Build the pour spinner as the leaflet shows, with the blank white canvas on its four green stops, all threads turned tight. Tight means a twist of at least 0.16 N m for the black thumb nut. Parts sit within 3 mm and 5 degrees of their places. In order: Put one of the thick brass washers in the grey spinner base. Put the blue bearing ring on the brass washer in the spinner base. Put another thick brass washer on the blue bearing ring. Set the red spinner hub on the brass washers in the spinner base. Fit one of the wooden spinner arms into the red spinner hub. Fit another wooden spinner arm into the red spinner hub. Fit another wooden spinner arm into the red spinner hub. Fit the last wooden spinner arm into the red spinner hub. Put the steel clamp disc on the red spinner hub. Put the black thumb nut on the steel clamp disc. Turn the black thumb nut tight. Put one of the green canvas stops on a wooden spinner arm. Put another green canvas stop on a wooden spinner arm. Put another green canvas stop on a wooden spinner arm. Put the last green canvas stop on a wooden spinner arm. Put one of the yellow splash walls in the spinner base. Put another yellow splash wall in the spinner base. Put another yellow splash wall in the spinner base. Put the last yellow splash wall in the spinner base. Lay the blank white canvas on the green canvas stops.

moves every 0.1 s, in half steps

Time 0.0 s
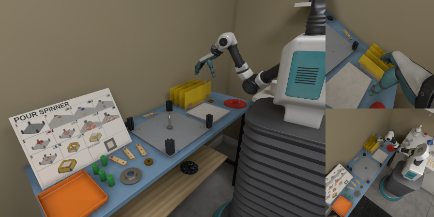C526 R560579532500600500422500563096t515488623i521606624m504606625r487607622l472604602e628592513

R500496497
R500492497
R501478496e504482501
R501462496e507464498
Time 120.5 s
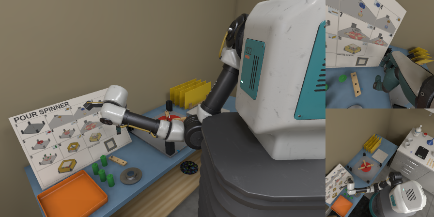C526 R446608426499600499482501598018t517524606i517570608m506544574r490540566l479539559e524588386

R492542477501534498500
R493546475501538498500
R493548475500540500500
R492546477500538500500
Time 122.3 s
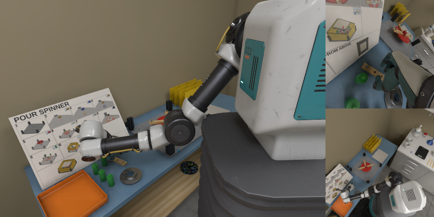C526 R443633414500600500552500585018t517524606i517570608m506544574r490540566l479539559e508578378

R494504498
hold
hold
R498522499500500497500
R497540500
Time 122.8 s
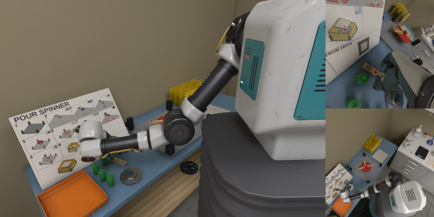C526 R443634414500600500552500585018t517524606i517570608m506544574r490540566l479539559e507577378

R497542500
R496532499500502500500
R497518498
hold
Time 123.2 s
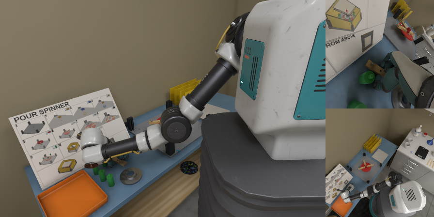C526 R443641414501600500553500585018t517524606i517570608m506544574r490540566l479539559e505576379

hold
Rt500505500i500495500
hold
hold
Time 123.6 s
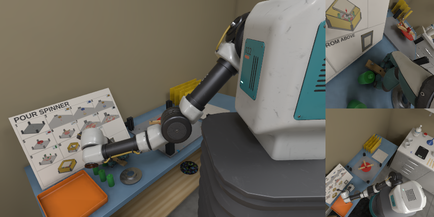C526 R443641414501600500553500585012t517528606i517566608m506544574r490540566l479539559e505576379

Ri500495500
Rt500501500i500495500
Rt500497500i501495500
Rt500500499i500499499
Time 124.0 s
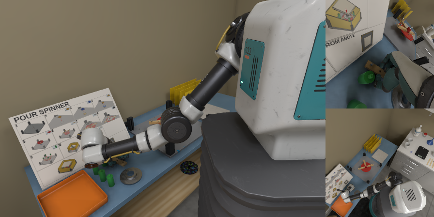C526 R443641414501600500553500585010t517528606i518562608m506544574r490540566l479539559e505576379

Rt501503498i501498498m500500498r500501498l500501498
Rt501508497i501496497m500500497r500500497l501500497
Rt501506498m500500497
Rt500506498i501493497m500500497r500500497l501500497
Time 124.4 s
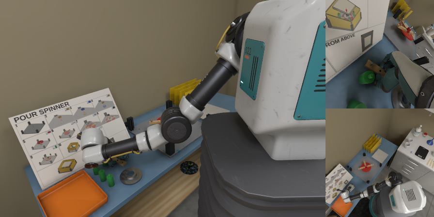C526 R443641414501600500553500585009t518530606i518563607m506544571r490540563l479539556e505576379

Rm500500497r500500497
Ri501492497m500500497l500500498
Rm500500497r500500497l500500498
hold
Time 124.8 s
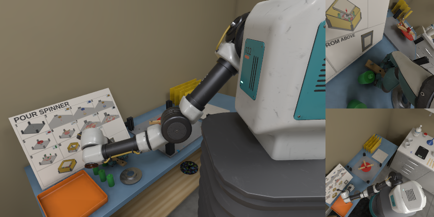C526 R443641414501600500553500585008t518530606i518563608m506544568r490540560l479539554e505576379

R497496498m500500497r500501497l500501498
R497484498
R497468500500494500500
R496456505500484500500m500501498r499501499l500501499
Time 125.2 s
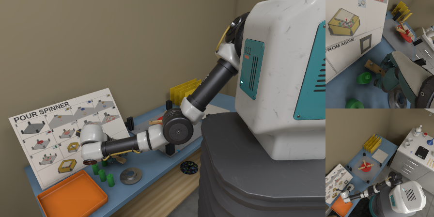C526 R443636415501600500550500587008t518530606i518563608m507544565r490541558l479540552e507577379

R497458510500474500500
R498468513500466500500
R498478516500464500500m500500499r500501499l500501499
R495486516500462500500
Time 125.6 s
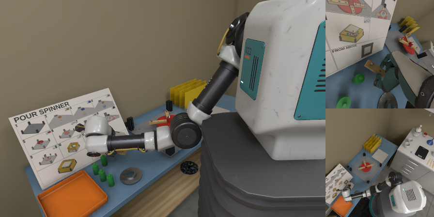C526 R443630418500600499528500596009t518530606i518563608m507545563r490542557l478541551e513582379

R495488516503462500500
R497488515503462500500
R497488515500462500500
R497488515500462500500
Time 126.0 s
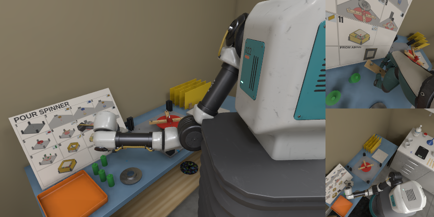C526 R443627422501600500500500600009t518530606i518563608m507545563r490542556l478542551e519586381

R498488516500462500500
R498488516500462500500
R497488515500462500500
R497488515500462500500
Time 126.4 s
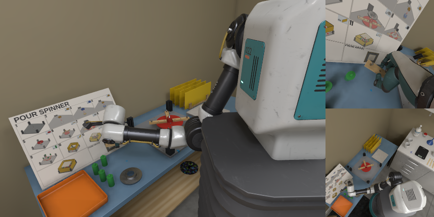C526 R443624425501600500472500596009t518530606i518563608m507545563r490542556l478542551e525589384

R498490513500462500500
R497488515502462501500
R497488515502462501500
R497488515500462500500
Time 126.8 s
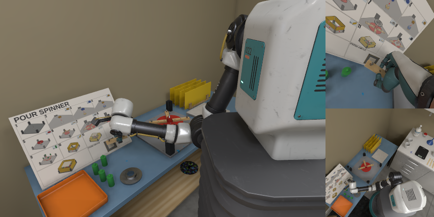C526 R442621429500600501446499584009t518530606i518563608m507545563r490542556l478542551e531591390

R498488513500462500500
R498488516500462500500
R497488515500462500500
R497488515500462500500
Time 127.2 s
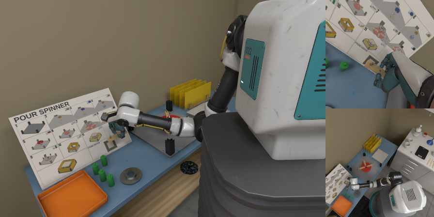C526 R442618433500600501425499566009t518530606i518563608m507545563r490542556l478542551e535591398

R498488513500464500500
R498490513500468500500
R497492508500478500500
R496498502500490500500
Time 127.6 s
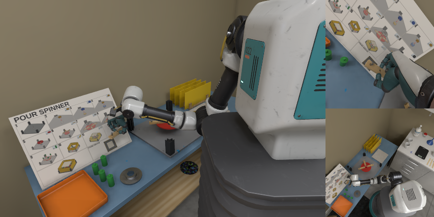C526 R442616435500600501413499550009t518530606i518563608m507545563r490542556l478542551e538590407

hold
hold
hold
B496501495
